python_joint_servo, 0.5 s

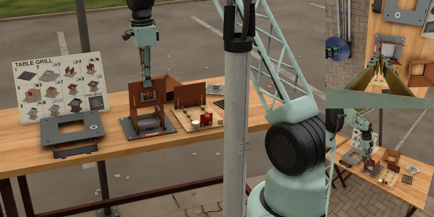R joints -16 35 91 0 54 -74, 812 221 228, -1 -1 -100, 100 -1 -1, 3. Torso joints 150. Camera -765 568 852, 88 -23 -42, -27 -96 -5
arm.servo_j([-0.276, 0.617, 1.595, -0.004, 0.942, -1.287])
arm.gripper.move(0.003)
torso.move(0.150)

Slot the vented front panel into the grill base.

arm.servo_j([-0.277, 0.657, 1.635, -0.006, 0.860, -1.286])
arm.gripper.move(0.000)
